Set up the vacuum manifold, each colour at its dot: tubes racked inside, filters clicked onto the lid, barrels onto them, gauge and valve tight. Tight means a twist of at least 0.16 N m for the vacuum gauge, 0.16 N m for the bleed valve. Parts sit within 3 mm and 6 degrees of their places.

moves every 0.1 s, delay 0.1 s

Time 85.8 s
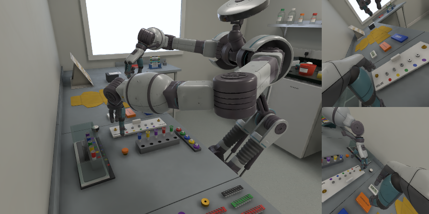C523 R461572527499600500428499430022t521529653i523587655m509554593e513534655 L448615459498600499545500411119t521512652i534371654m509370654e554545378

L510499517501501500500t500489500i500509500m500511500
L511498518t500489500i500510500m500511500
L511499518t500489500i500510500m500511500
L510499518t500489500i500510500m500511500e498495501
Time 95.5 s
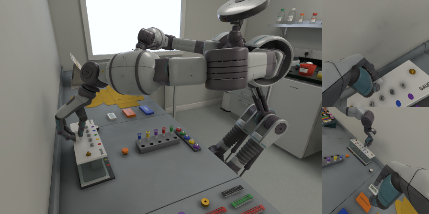C523 R461573527499600500428499430022t521529653i523587655m509554593e513535655 L418599412506600502588494547006t522455653i533429654m509429654e547528384

R528521477500504500500 Lt500501500i500499500m500499500
R532524473500505500500e487506482
R534525472500505500500e486505481 Lt500500499i500499499
R535525472500505500500e484506477 Lt500501500i500499500m500499500
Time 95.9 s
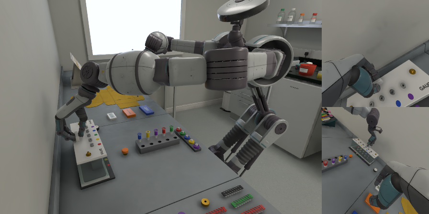C523 R473581518499600500424499435022t521529653i523587655m509554593e509537650 L418599412506600502588494547010t522457653i534427654m509427654e547528384

R535525472501505500500 Lt500504500i500495500m500495500
R534525472500505500500 Lt500509500i500491500m500491500
R534524472500505500500 L501493499t500507500i500491500m500491500
R535526473500505500500 L505479497i500496500m500496500
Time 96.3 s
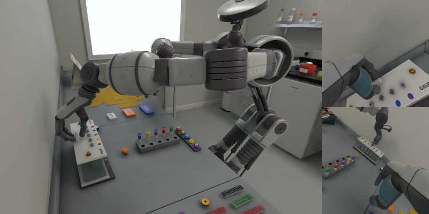C523 R487592506499600500419499441022t521529653i523587655m509554593e502541639 L419599412507600502588493547022t522463653i534420654m509421654e547528384

R535525472500505500500e481514460 L513470494500501500500i500500501m500500501e514486490
R535525472500505500500e482513457 L524472489500504501500e525487482
R535525472501505500500 L534480485500506501500e536493475
R535525471501505500500 L542485480500506501500e544497471
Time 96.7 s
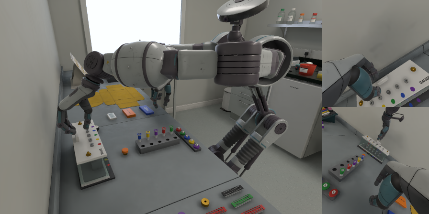C523 R502603494499600500415499447022t521529653i523587655m509554593e494547622 L426588409505600501590495543026t522465653i534418655m509419655e553524380

R535525471500505500500 L546488478501506501500e548499471
R535525472500505500500 L547488478501506501500
R534525474500505500500 L548488478500506500500
R532523475500505500500 L548488478500507500500
